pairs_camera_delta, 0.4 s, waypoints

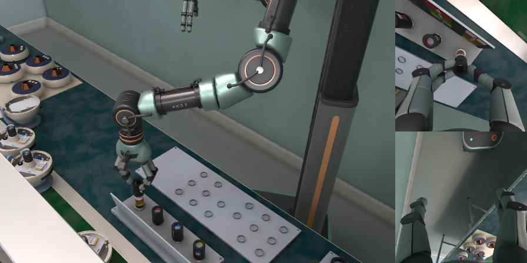R -24 -420 1582, 0 79 61, -23 59 -77, 126, tips 0 -75 146, 12 74 147, -12 74 147. L -163 134 1128, -1 79 61, -96 -18 22, 21, tips 0 20 144, 12 -18 146, -12 -19 146. Base. Camera 893, 1 -79 -61

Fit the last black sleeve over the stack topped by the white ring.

R: position x=+1 y=+0 z=+0 rotation rx=-0.1 ry=+0.0 rz=+0.1 | L: position x=-1 y=+4 z=+0 rotation rx=+0.0 ry=-1.1 rz=-1.0 grip=-14 thumb thumb_x=+0 thumb_y=-10 thumb_z=-3 index index_x=+0 index_y=+9 index_z=-3 middle middle_x=+0 middle_y=+8 middle_z=-3 | base forward=+0 left=+0 turn_left=+0.0
